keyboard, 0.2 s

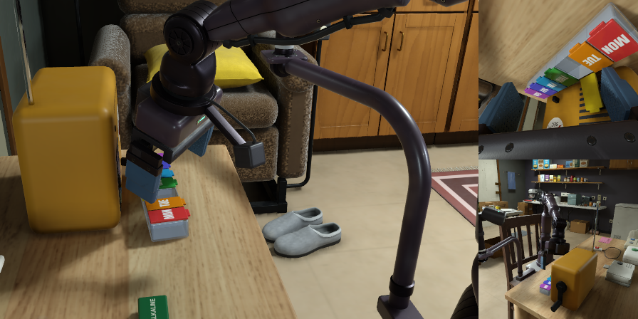R -78 273 578, -21 93 31, -48 18 -86, 94. Camera 333, 1 42 91, 100 -2 0

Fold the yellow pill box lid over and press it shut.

> d10 r4 s1 k3 e5 l2
